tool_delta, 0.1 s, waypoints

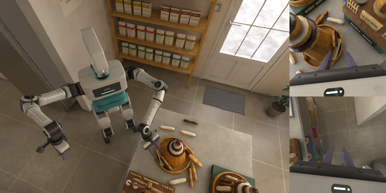R -480 962 262, -15 97 -21, -80 0 60, 32. L 78 1187 340, 36 87 -34, -77 7 -64, 45. Base. Camera 1276, -1 82 58, 100 1 0

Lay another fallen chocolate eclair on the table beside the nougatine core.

R500500500 L501502516499500501500
